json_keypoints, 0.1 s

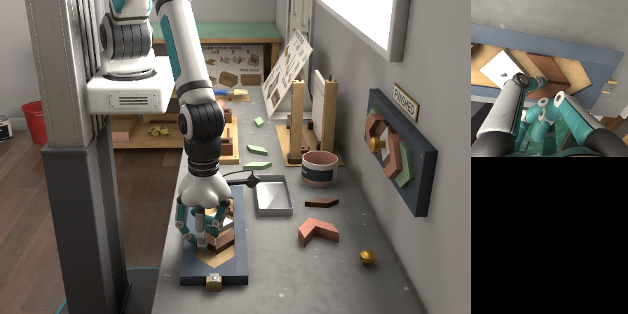R 277 -473 43, 0 0 -100, -70 -71 0, 28, tips 0 -22 147, -21 7 87, 12 19 147, -12 19 147, 14 5 113. Base. Camera 325 -1373 622, 1 91 -41, 100 -2 0
{"arm": {"points": [277.1, -472.8, 163.2, 294.4, -455.3, 43.3, 260.5, -489.8, 43.1], "thumb": [0.0, -22.0, 147.0], "index": [-21.2, 6.9, 87.3], "middle": [12.2, 18.5, 146.7], "ring": [-12.5, 18.6, 147.4], "little": [14.0, 4.7, 113.1]}, "base": [0.0, 0.0, 0.000]}

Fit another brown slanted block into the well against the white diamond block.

{"arm": {"points": [277.6, -472.7, 159.5, 293.4, -456.7, 39.6, 262.5, -488.2, 39.4], "thumb": [0.0, -19.5, 145.9], "index": [-20.2, 6.2, 91.3], "middle": [11.8, 16.3, 146.5], "ring": [-12.1, 16.7, 146.6], "little": [16.4, 5.9, 108.6]}}
